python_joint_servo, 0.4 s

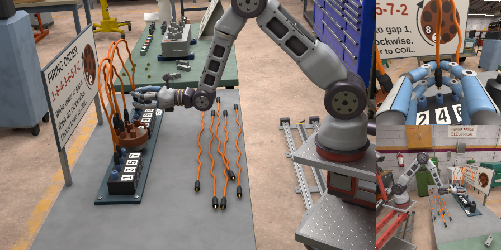R joints 72 38 121 -4 -69 92, 548 -673 152, 37 -93 -2, -93 -37 0, 3, tips 18 -9 147, 18 10 147, -18 13 146, -18 -13 146. Torso joints 307. Base. Camera 1684 408 773, -72 -54 -43, -57 82 -8
arm.servo_j([1.255, 0.669, 2.116, -0.066, -1.196, 1.598])
arm.gripper.move(0.003)
arm.move_thumb(0.018, -0.009, 0.147)
arm.move_index(0.018, 0.010, 0.147)
arm.move_middle(-0.018, 0.013, 0.146)
arm.move_ring(-0.018, -0.013, 0.146)
torso.move(0.307)
base.move(0.000, 0.000, 0.000)

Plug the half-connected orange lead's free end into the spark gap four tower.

arm.servo_j([1.258, 0.728, 2.091, -0.077, -1.241, 1.563])
arm.gripper.move(0.000)
arm.move_thumb(0.018, 0.018, 0.131)
arm.move_index(0.018, -0.026, 0.123)
arm.move_middle(-0.018, -0.022, 0.124)
arm.move_ring(-0.018, 0.022, 0.125)
